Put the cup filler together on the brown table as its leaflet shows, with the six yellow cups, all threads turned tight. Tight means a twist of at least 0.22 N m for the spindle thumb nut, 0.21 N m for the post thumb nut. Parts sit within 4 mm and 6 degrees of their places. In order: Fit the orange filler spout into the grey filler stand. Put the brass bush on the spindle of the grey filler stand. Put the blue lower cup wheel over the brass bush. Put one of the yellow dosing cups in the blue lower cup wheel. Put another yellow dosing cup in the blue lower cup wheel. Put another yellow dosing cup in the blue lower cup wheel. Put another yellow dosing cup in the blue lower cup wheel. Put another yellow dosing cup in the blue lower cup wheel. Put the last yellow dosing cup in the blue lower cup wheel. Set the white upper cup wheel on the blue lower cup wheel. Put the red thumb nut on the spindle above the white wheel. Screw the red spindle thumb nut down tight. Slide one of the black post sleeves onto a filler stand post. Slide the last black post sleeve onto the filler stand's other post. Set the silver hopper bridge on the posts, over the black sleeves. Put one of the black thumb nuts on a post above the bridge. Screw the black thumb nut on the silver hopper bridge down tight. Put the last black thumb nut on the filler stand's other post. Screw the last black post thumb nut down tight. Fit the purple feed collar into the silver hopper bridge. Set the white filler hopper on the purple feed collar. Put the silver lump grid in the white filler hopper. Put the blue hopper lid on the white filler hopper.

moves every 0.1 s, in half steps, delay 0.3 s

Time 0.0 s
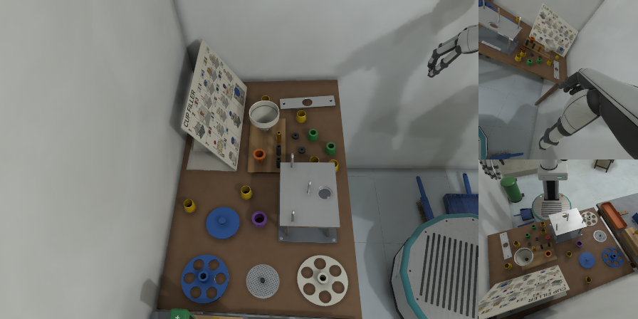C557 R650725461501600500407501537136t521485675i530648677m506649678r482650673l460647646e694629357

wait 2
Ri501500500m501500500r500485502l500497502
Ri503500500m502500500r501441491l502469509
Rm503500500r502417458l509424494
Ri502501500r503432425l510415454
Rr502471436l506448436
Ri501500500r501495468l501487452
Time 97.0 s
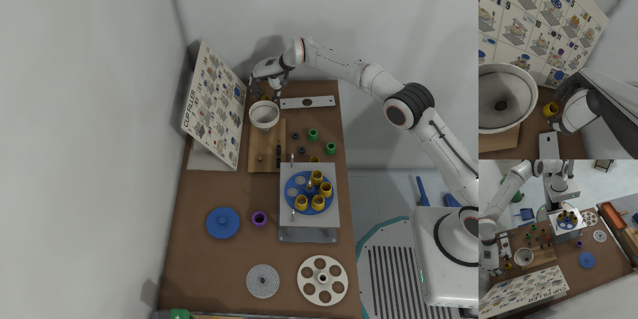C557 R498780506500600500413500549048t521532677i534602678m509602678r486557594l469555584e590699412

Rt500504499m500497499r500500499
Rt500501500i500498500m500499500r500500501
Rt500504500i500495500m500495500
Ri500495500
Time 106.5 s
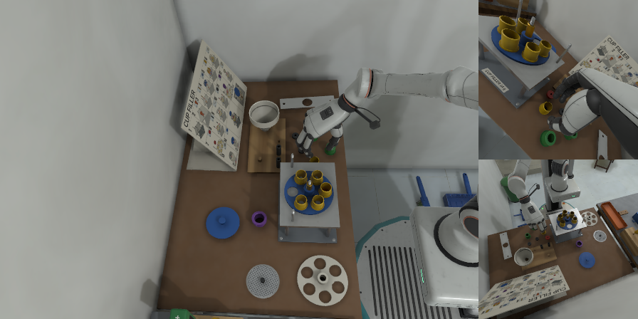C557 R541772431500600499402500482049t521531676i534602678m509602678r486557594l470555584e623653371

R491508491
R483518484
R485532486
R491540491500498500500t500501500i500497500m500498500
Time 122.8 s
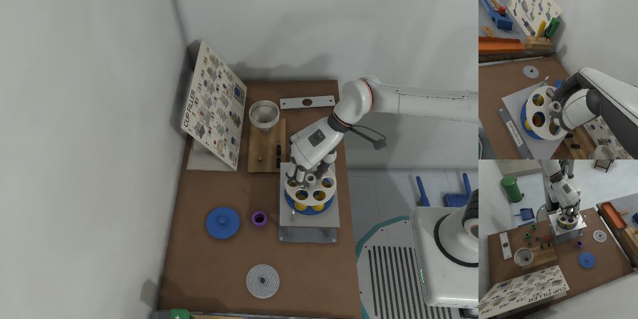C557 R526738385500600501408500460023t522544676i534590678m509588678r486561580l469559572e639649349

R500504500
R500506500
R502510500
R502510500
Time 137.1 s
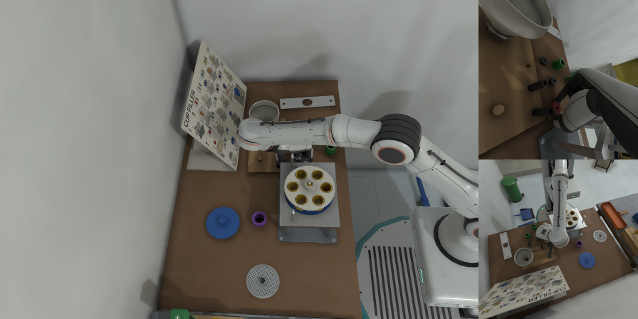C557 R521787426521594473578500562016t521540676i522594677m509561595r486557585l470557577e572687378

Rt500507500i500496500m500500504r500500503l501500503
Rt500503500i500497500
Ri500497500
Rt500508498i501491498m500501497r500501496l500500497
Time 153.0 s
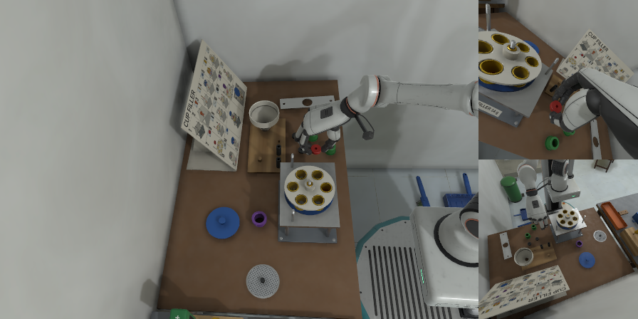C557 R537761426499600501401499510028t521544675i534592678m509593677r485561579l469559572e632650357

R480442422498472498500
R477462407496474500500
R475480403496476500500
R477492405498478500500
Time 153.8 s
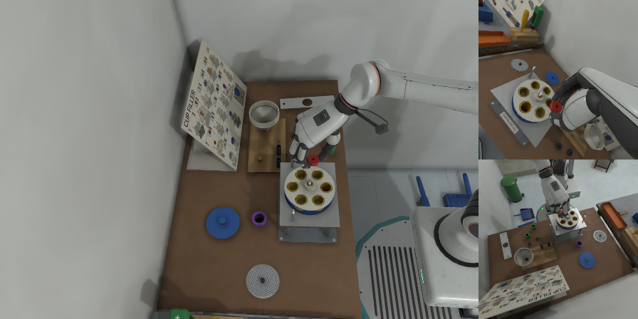C557 R530734396500600501404501471027t521544676i533592678m509593676r485561579l469559572e640649348

hold
Rt502507498i500495499m500498500
Rt502505499
hold
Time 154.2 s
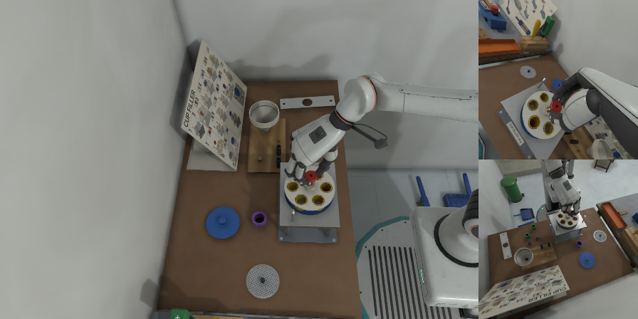C557 R527734385501600501406501465027t521544676i533592678m509593676r485561579l469559572e641649348

hold
Rt501507499
R500500502
hold
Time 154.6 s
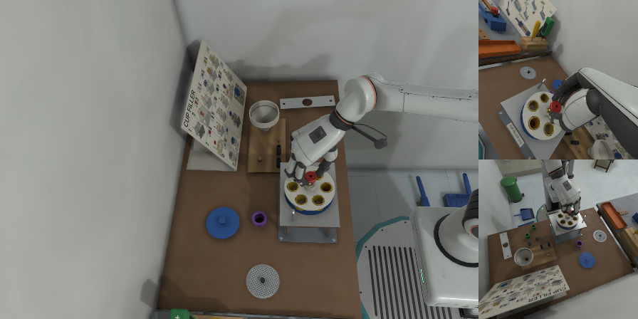C557 R527734385501600500406501465028t522543676i534592678m509592677r485561579l469559572e641649348

hold
hold
R502502498t500506498
R502506498
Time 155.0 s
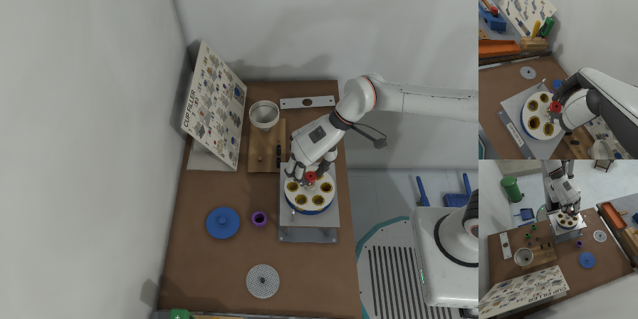C557 R527734385501600500406501465028t522543676i534592678m509592677r485561579l469559572e641649348

R502508498502500500500
R502508498
R500506500
R498506502
R498504502
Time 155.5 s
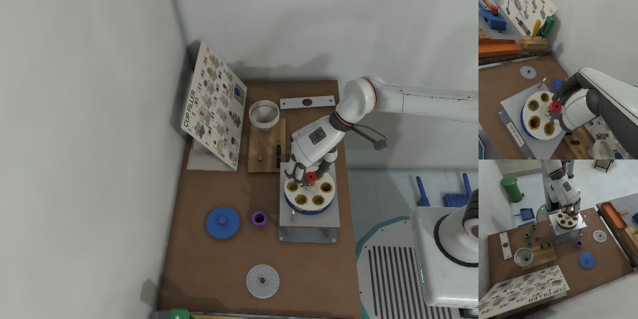C557 R527735385501600500406501465028t522543676i534592678m509592677r485561579l469559572e641649348

R500504500
R502504500
R502508500
R502510500
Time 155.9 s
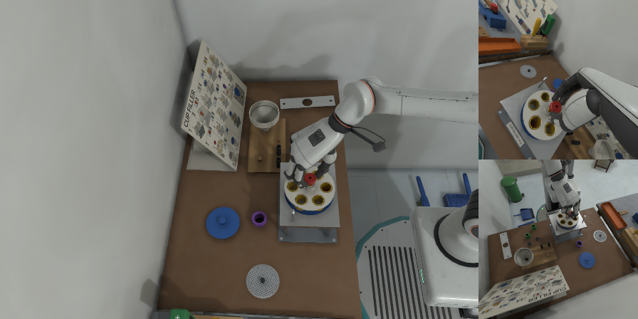C557 R526737385501600501406501465028t522543676i534592678m509592677r485561579l469559572e640649348

R500508500
R500504500
R502502500
hold
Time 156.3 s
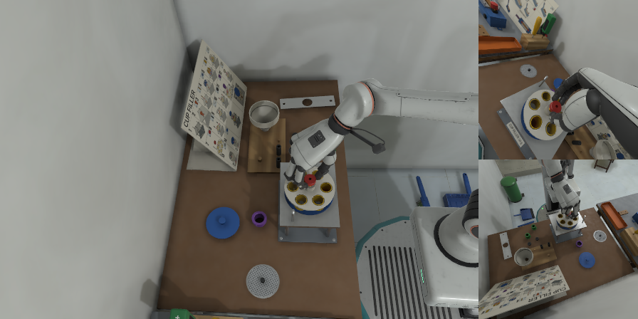C557 R526739385501600501406501465028t522543676i534592678m509592677r485561579l469559572e640649348

hold
Rt500504500i499497500
Rt500501500i500499500m500499500
Rt500499500i500501500m500501500
Rt500498500i500502500m500502500
Rt500498500i500502500m500503500
Rt500497500i500502500m500503500
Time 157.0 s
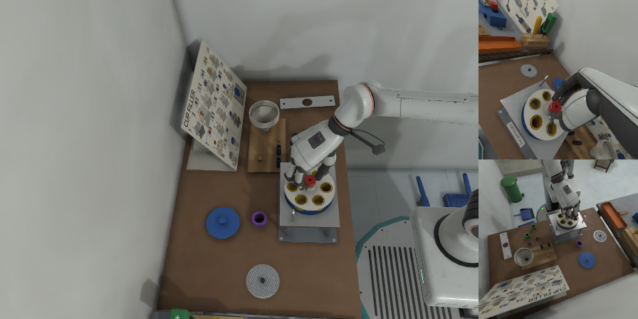C557 R526740385501600501406501465030t522542676i534593678m509593677r485561579l469559572e640649348

Rm500501500
Rt500498500i500501500r500499502l500499502
Rt500498500i500501500m500501500r500498506l500498505
Rr500498505l502496506
Rt500498501m500501501r500498508l501498507
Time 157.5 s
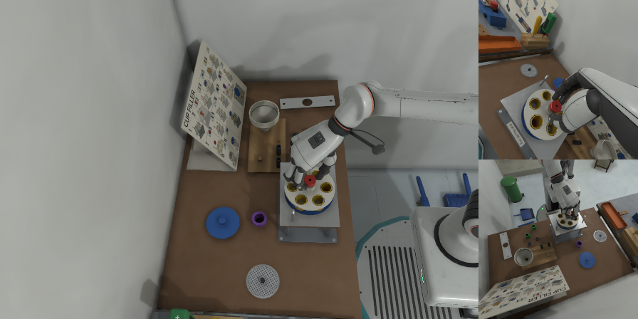C557 R526740385501600501406501465035t521539676i534596678m509596677r485561579l469559572e640649348

Rr500500505
Rt500499500r500501505l500500505
Ri499501500r500500503
hold
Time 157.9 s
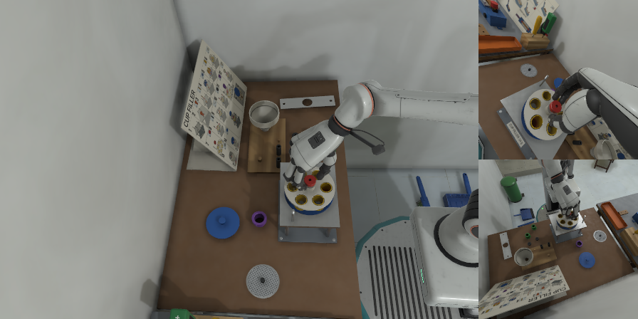C557 R526740385501600501406501465039t521537677i534597678m509597678r486558588l469556580e640649348

R497498508r500499502l501500501
R490498521498498502500r500499502l501500501
R481500526
R470500521
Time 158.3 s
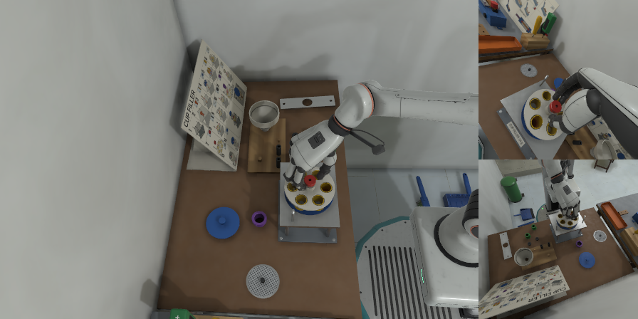C557 R526740385501600501406501465039t521536676i533597678m509597678r486558592l469556584e640649348

R476500500
R499500468
R518498443
R521496434
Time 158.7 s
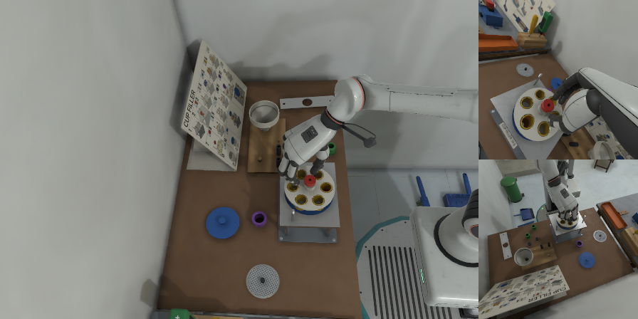C557 R521740390500600500407500464040t521536676i533597678m509597678r486557594l470555584e634649352

R528498444t507506500
R549498477t506510500
R551498515t501504500
R517498550t499500500
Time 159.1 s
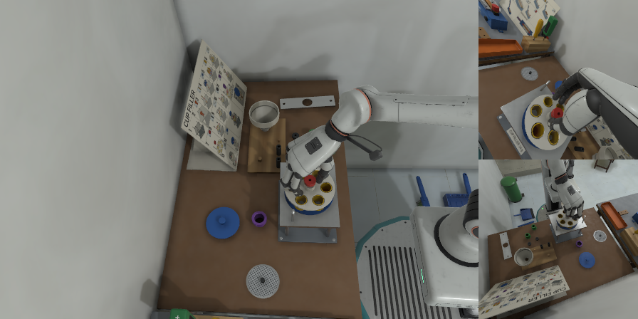C557 R524740379500600500407500464045t520530677i533597678m509597678r486557594l470555584e640649349

R485502571
R474504584
R468504561m498491498
R458502516i499491499m499498499
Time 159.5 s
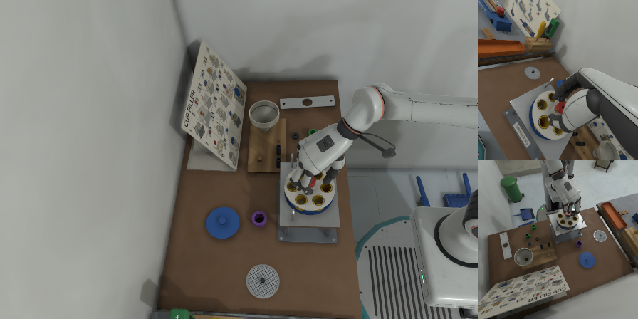C557 R531739381499600500407499464042t522537677i533598678m510603680r486557594l470555585e645649345

R465500470
R491498447i500499500m501502500
R514496439i500501500
R521496434
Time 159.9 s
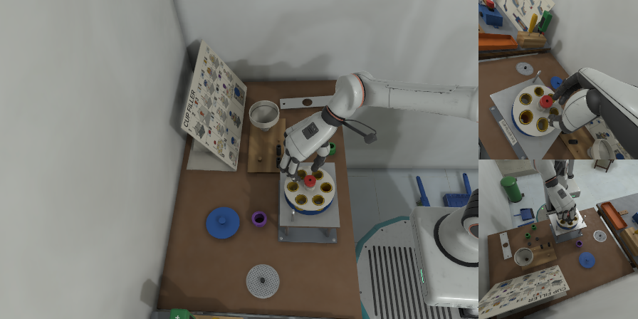C557 R522740391500600499407500464039t522536677i534597678m508596678r486557594l470555585e634649353

R530498443t506506499
R549498475t505509499
R549500517
R517500552t499500500
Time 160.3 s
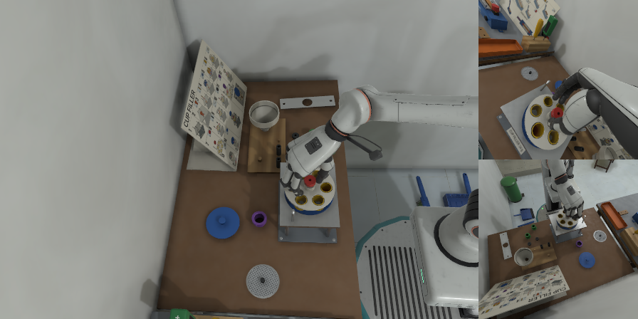C557 R524740379500600500407500464045t520531677i534597678m509597678r486557594l470555585e639649349

R483500571t499499500
R472504584m498493499
R468504561m498491498
R460502514i498492498m500497499
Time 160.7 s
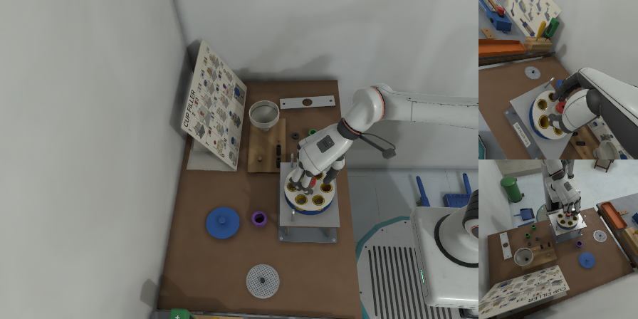C557 R530739383499600500407499464043t522537677i534597678m510605680r486557594l470555585e645649345

R465500470m501500500
R491498449i500499500
R514496441m500501500
R520496436i500501500
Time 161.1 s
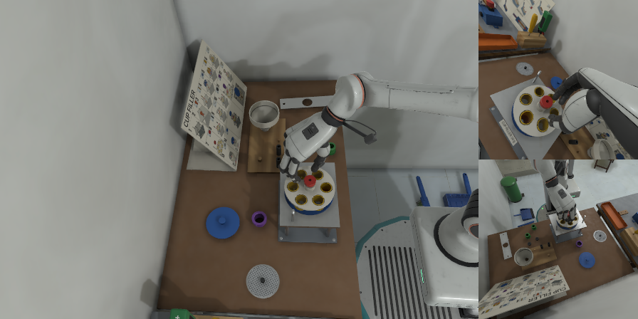C557 R522740391500600499407500464039t522536676i533597678m509596677r486557594l470555585e634649353

R530498443t506506500
R549498475t505509499
R549500517
R517500552t499500500
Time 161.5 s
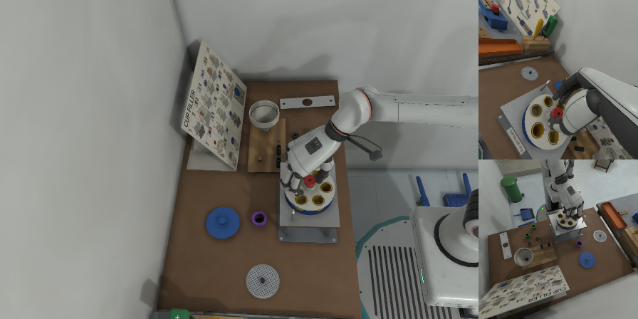C557 R524740379500600500407500465045t520531677i533597678m509597678r486557594l470555585e639649349

R483500571t499499500
R471502586
R470504561i500498500m499491498
R458504516i499492499m500498500
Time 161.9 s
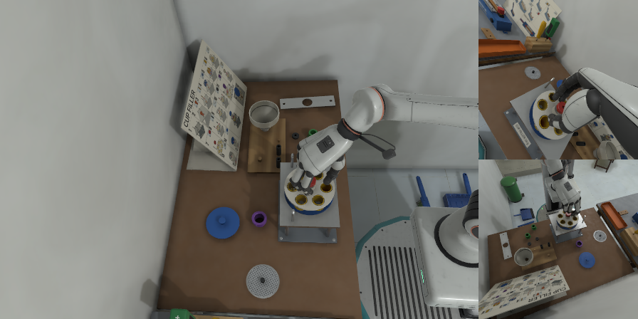C557 R530739383499600500407499464043t522537677i533597678m510605679r486557594l470555585e645649345

R465500470i500496500
R491498447i500499500m500501500
R514496439m500501500
R520498436i500501500
